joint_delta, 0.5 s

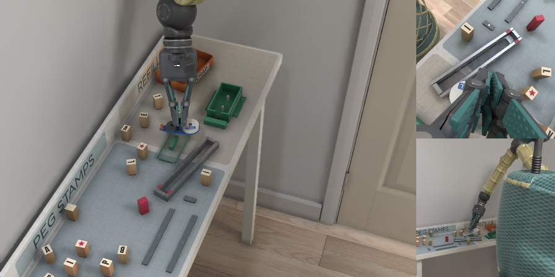R joints 126 18 3 94 21 -45 50, 758 -241 100, -10 51 -86, 98 20 0, 4. Torso joints 718. Camera 534 758 1068, 11 -69 -71, -99 -16 0

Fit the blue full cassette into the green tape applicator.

R490513496466381399383496
